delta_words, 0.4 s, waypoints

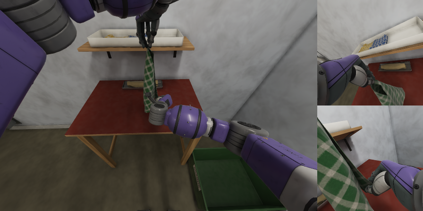R -2 419 461, -42 59 69, 85 -1 53, 0, tips 15 37 125, 21 51 126, 4 52 126, -12 50 122. L -39 136 490, -7 99 9, 63 12 -77, 0, tips 15 -44 124, 22 -51 125, 4 -51 126, -13 -47 122. Base. Head 0 46. Camera 581, 0 72 70, 100 0 0

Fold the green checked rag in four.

R right 0t500509498i500496498m500495499r500498500 L right 0t502478490i498512495m501508496r500499500
